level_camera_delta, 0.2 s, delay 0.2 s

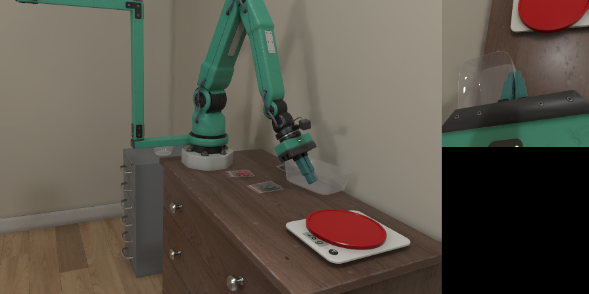R 267 352 967, 47 78 -42, -75 10 -66, 3. Camera 408, 1 27 96, 100 -5 0

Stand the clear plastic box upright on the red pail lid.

R500467500500500500497
